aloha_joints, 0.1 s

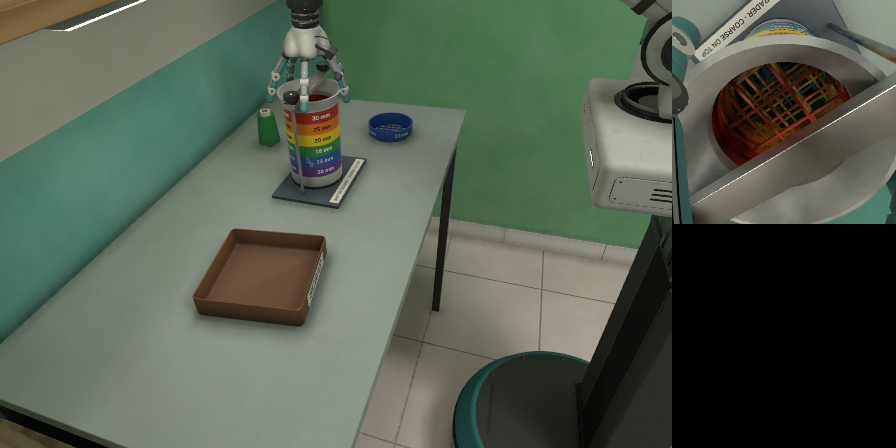R joints 9 48 67 1 62 -8, 737 -107 237, 5 0 -100, 100 -3 5, 158, tips 0 -90 147, 112 -37 129, 53 73 147, -53 73 147, -113 -37 129. Torso joints 866. Camera 317 869 671, 29 -74 -61, -95 -32 -6
[0.162, 0.835, 1.170, 0.010, 1.090, -0.136, 1.00, 0.000, -0.090, 0.147, 0.112, -0.037, 0.129, 0.053, 0.073, 0.147, -0.053, 0.073, 0.147, -0.113, -0.037, 0.129, 0.866]

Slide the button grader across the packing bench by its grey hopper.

[0.162, 0.835, 1.170, 0.009, 1.087, -0.135, 0.98, 0.000, -0.084, 0.147, 0.112, -0.037, 0.130, 0.050, 0.068, 0.147, -0.050, 0.068, 0.147, -0.112, -0.037, 0.130, 0.866]
